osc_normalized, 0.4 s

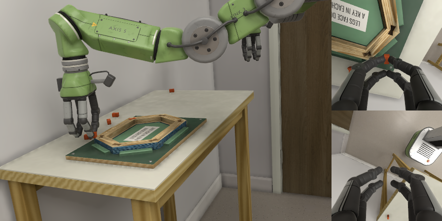R 300 -509 111, 0 0 -100, -47 88 0, 17, tips 18 -17 147, 18 16 147, -18 16 146, -18 -17 147. L 514 331 62, 1 1 -100, -27 96 0, 3, tips 19 9 146, 18 -10 146, -18 -6 144, -18 6 144. Base. Camera -62 1024 326, 44 -86 -25, -90 -43 -9

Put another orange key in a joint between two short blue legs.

[0.000, 0.000, 0.000, 0.000, 0.000, 0.000, 0.74, 0.000, 0.000, 0.000, 0.000, 0.000, 0.000, 0.000, 0.000, 0.000, 0.000, 0.000, 0.000, -0.315, -0.071, -0.045, 0.002, -0.002, -0.361, 1.00, 0.000, 0.007, 0.003, 0.000, 0.000, 0.000, 0.000, -0.001, 0.008, 0.000, 0.006, 0.008, 0.000, 0.000, 0.000]
